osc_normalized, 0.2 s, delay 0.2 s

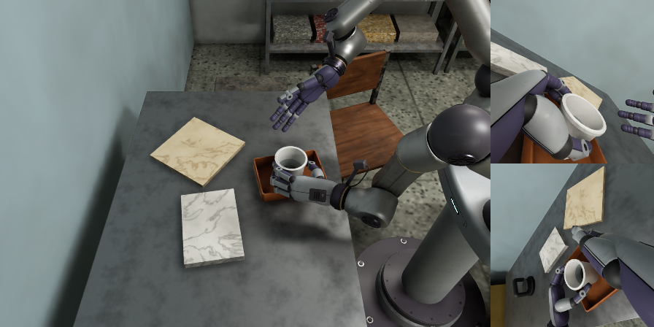R 539 -37 977, 1 99 -13, 78 -9 -62, 34, tips 61 114 82, 33 159 105, 5 170 111, -22 160 106. L 577 44 865, 36 -87 -33, -93 -34 -9, 69, tips 18 -10 137, 27 -96 138, 6 -94 138, -15 -90 134. Camera 627 720 1637, 7 -66 -75, -100 -8 -2

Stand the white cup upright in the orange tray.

[0.000, 0.000, 0.000, 0.000, 0.000, 0.000, 0.36, 0.000, 0.000, 0.000, 0.000, 0.000, 0.000, 0.000, 0.000, 0.000, 0.000, 0.000, 0.000, 0.000, 0.000, 0.000, 0.000, 0.000, 0.000, -0.34, 0.002, 0.048, 0.002, 0.000, -0.036, 0.000, 0.000, -0.020, 0.001, 0.001, -0.011, 0.000]
